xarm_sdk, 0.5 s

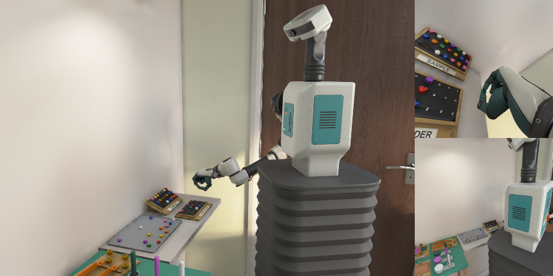R 325 -503 890, 27 -29 -92, 72 -57 39, 2, tips 18 34 106, 18 58 108, 6 43 69, -10 41 62, -22 40 56. Base. Camera 457 1011 1445, -11 -97 -19, -99 12 0
arm.set_servo_cartesian([324.5, -502.6, 890.0, 157.1, 3.0, 50.3])
arm.set_gripper_position(19)
arm.move_thumb(17.7, 33.6, 106.3)
arm.move_index(18.3, 58.0, 107.9)
arm.move_middle(6.3, 43.4, 69.1)
arm.move_ring(-9.6, 41.1, 61.8)
arm.move_little(-21.6, 40.2, 56.2)
base.move(0.0, 0.0, 0.0)

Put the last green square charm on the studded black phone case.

arm.set_servo_cartesian([366.6, -448.6, 858.0, 174.3, 1.8, 53.7])
arm.set_gripper_position(0)
arm.move_thumb(17.7, 35.4, 105.3)
arm.move_index(18.3, 56.7, 107.1)
arm.move_middle(6.3, 43.4, 69.0)
arm.move_ring(-9.7, 40.7, 61.9)
arm.move_little(-21.3, 40.3, 56.2)
